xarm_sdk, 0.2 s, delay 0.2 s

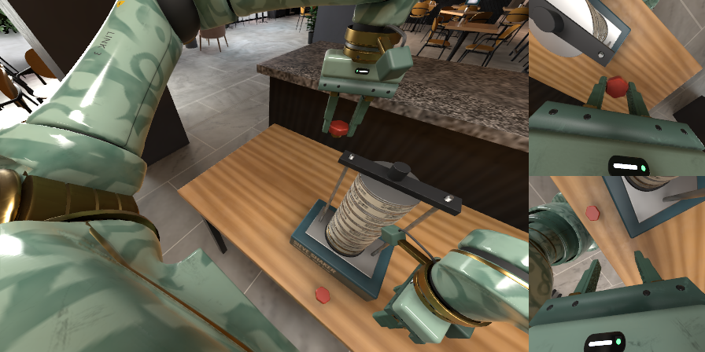R 342 -105 172, 0 -1 -100, 97 -26 0, 60. L 485 134 382, 0 0 -100, -39 92 0, 36. Base. Camera 158 51 576, 51 43 -74, 64 -77 0
right.set_servo_cartesian([341.5, -104.9, 172.0, 179.8, 0.4, 74.9])
right.set_gripper_position(467)
left.set_servo_cartesian([484.8, 133.5, 382.0, 179.8, 0.0, -156.8])
left.set_gripper_position(276)
base.move(0.0, 0.0, 0.0)

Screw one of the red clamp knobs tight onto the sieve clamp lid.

right.set_servo_cartesian([322.8, -34.8, 100.4, 179.6, -0.1, 91.4])
left.set_servo_cartesian([475.0, 100.7, 388.5, 180.0, 0.0, -138.7])
left.set_gripper_position(200)
base.move(0.0, 0.1, 0.0)
